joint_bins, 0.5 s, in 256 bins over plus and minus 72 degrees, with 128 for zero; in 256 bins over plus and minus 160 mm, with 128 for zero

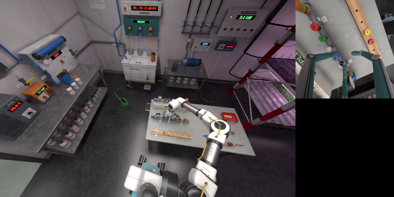R joints 97 25 -115 79 -80 68 102, 575 -49 104, 2 2 -100, -63 78 1, 53, tips 0 -32 199, 28 16 200, -29 17 200. Torso joints 457. Base. Camera 53 16 1115, 58 18 -80, 30 -96 0

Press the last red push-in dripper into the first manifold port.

131 132 121 161 116 121 159 77 128 128 128 128 128 128 128 127 128 128 128 128 128
